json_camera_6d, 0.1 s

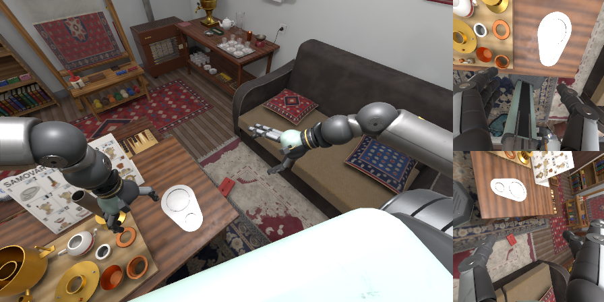R 128 9 623, -69 27 67, -42 -90 -7, 117, tips 0 -68 145, 23 99 133, 0 67 147, -23 99 133. L -269 176 539, 1 61 79, 78 -51 38, 101, tips 0 60 146, 23 -59 147, 0 -59 147, -23 -59 147. Base. Head -19 53. Camera 877, 0 -61 -80
{"right": {"position": [0.128, 0.009, 0.623], "rotation": [-0.588, 0.331, -0.738, -0.422, -0.904, -0.070], "gripper": 0.117, "thumb": [0.000, -0.068, 0.145], "index": [0.023, 0.099, 0.133], "middle": [0.000, 0.067, 0.147], "ring": [-0.023, 0.099, 0.133]}, "left": {"position": [-0.269, 0.176, 0.539], "rotation": [-0.631, -0.613, 0.476, 0.776, -0.506, 0.378], "gripper": 0.101, "thumb": [0.000, 0.060, 0.146], "index": [0.023, -0.059, 0.147], "middle": [0.000, -0.059, 0.147], "ring": [-0.023, -0.059, 0.147]}, "base": [0.000, 0.000, 0.000], "head": [-0.335, 0.917]}

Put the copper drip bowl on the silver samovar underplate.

{"right": {"position": [0.105, 0.040, 0.626], "rotation": [-0.579, 0.071, -0.812, -0.176, -0.984, 0.040], "gripper": 0.118, "thumb": [0.000, -0.069, 0.145], "index": [0.023, 0.102, 0.130], "middle": [0.000, 0.067, 0.147], "ring": [-0.023, 0.102, 0.130]}, "left": {"position": [-0.305, 0.224, 0.548], "rotation": [-0.687, -0.574, 0.446, 0.727, -0.550, 0.412], "gripper": 0.104, "thumb": [0.000, 0.062, 0.145], "index": [0.023, -0.060, 0.147], "middle": [0.000, -0.060, 0.147], "ring": [-0.023, -0.060, 0.147]}, "base": [0.000, 0.000, 0.000], "head": [-0.335, 0.917]}
